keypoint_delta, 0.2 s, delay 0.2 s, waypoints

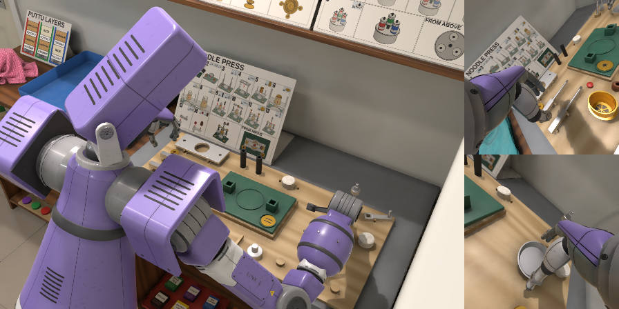R 304 1046 896, -1 100 0, 40 0 92, 96, tips 16 -12 123, 23 103 125, 6 105 125, -10 40 66. L -206 939 1160, 0 100 1, -83 0 -55, 47, tips 15 -16 124, 24 -78 125, 6 -77 125, -10 -41 66. Base. Camera 1100, 0 65 76, 100 -1 0

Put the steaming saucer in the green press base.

R499511501503500502500501494t500500500i500503499m500500500r500500499 L499500500496500497503500502t500500500i500501500m500500500r500500500 B500500500
